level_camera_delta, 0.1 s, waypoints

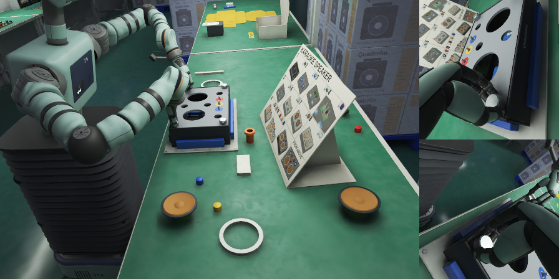R -168 516 918, 0 100 -1, -24 1 97, 17, tips 12 23 104, 18 51 105, 3 53 105. L -151 516 1197, -1 100 1, -67 -2 74, 17, tips 14 -25 104, 18 -55 105, 3 -54 106. Base. Camera 612, -5 54 84, 100 9 0

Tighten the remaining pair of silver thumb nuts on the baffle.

R500499501500569499486t503519494i499489496m500494497 L500499501498576500485t500483494i499511497m501508497 B500501500
